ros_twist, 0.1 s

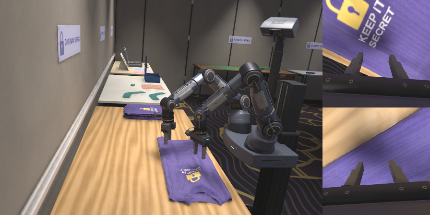R 561 8 95, -8 -2 -100, -43 -90 5, 56. L 414 188 94, -8 1 -100, 42 -90 -5, 56. Base. Camera 813 1445 718, -13 -95 -28, -99 11 8

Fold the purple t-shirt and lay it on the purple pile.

right_twist: {linear: {x: -0.004, y: 0.172, z: -0.033}, angular: {x: 0.03, y: -0.09, z: 0.60}}
right_gripper: {position: 0.056}
left_twist: {linear: {x: -0.097, y: -0.086, z: -0.033}, angular: {x: -0.04, y: -0.10, z: -0.60}}
left_gripper: {position: 0.056}
cmd_vel: {linear: {x: 0.000, y: 0.000}, angular: {z: 0.00}}
